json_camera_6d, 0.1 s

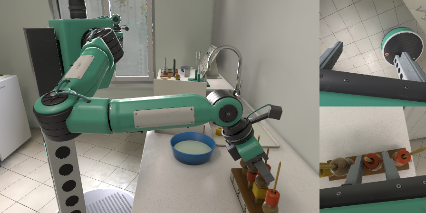R 263 163 557, 58 77 27, -4 35 -93, 35. L -312 -428 1658, 1 93 36, 55 29 -78, 110. Base. Camera 1409, -1 -93 -36
{"right": {"position": [0.263, 0.163, 0.557], "rotation": [0.812, -0.532, -0.239, -0.042, 0.354, -0.934], "gripper": 0.035}, "left": {"position": [-0.312, -0.428, 1.658], "rotation": [0.836, -0.202, 0.510, 0.549, 0.295, -0.782], "gripper": 0.110}, "base": [0.000, 0.000, 0.000]}

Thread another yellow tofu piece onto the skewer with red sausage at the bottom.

{"right": {"position": [0.255, 0.158, 0.556], "rotation": [0.812, -0.532, -0.238, -0.042, 0.354, -0.934], "gripper": 0.040}, "left": {"position": [-0.312, -0.428, 1.658], "rotation": [0.836, -0.203, 0.510, 0.549, 0.294, -0.783], "gripper": 0.110}, "base": [0.000, 0.000, 0.000]}
